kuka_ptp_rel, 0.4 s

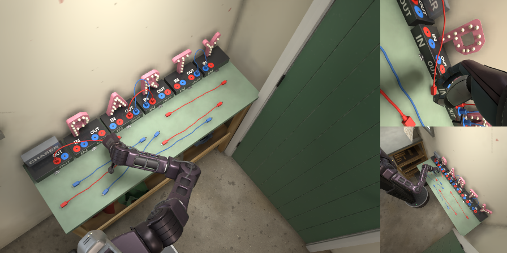R joints 25 46 -36 115 17 -78 23, 498 -236 932, 11 -36 -93, 97 24 3, 22, tips 13 22 105, 20 56 105, 5 56 105, -8 34 56, -18 33 50. Torso joints 744. Base. Camera -17 -51 2285, 26 -34 -90, -62 -78 11

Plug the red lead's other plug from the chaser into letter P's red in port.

PTP_REL {A1 -0.83, A2 -0.45, A3 5.52, A4 -7.57, A5 5.08, A6 1.73, A7 5.34}
GRIP(21.7)
